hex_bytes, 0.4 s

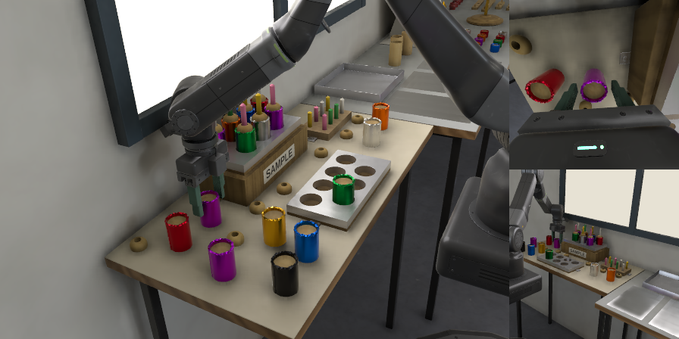R -132 552 831, 0 100 0, 52 0 85, 64. Base. Camera 607, -3 50 86, 100 7 0

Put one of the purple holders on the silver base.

7FF8067F97F87F6800A30800800800
